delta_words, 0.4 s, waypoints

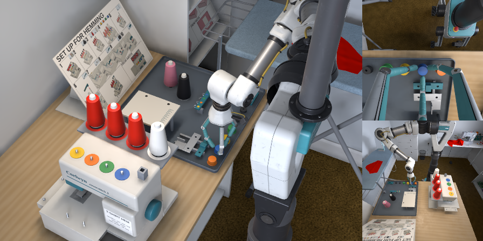R 127 1455 1259, 0 100 0, -84 0 -54, 31, tips 0 -23 199, 18 11 199, -18 11 199. Base. Camera 2243, 0 72 69, 100 0 0

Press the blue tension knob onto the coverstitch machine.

R right 1 down 7 tipaway 0 close 21t500511497i484491495m516491495 B500500500
